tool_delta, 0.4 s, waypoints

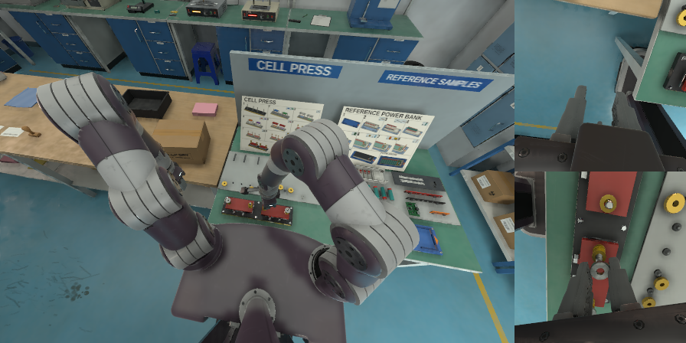R 41 710 274, 0 100 1, -18 -1 98, 23. L -330 647 331, 0 100 0, 98 0 -19, 35. Base. Camera 1639, 0 85 53, 100 0 0

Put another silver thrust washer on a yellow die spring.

R507500507500499499496 L500501500 B500500501
